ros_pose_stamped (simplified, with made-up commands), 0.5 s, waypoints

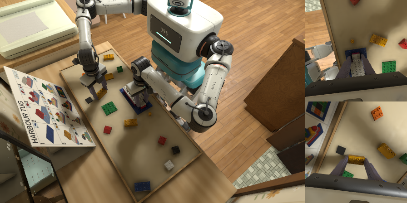R 487 -106 33, 0 0 -100, -96 -28 0, 63. L 357 94 56, 1 0 -100, 100 -9 1, 40. Base. Camera 638 489 816, -36 -40 -84, -77 64 2
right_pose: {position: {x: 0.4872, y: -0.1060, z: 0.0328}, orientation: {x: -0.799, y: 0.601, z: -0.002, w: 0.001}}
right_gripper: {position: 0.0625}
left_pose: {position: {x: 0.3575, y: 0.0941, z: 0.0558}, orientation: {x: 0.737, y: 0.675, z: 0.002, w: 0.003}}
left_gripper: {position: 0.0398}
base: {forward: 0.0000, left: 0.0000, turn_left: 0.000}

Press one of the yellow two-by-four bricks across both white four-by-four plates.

right_pose: {position: {x: 0.4870, y: -0.1060, z: 0.0325}, orientation: {x: -0.799, y: 0.601, z: -0.002, w: 0.001}}
right_gripper: {position: 0.0526}
left_pose: {position: {x: 0.3573, y: 0.0940, z: 0.0682}, orientation: {x: 0.737, y: 0.675, z: -0.001, w: -0.002}}
base: {forward: -0.0001, left: 0.0000, turn_left: 0.000}
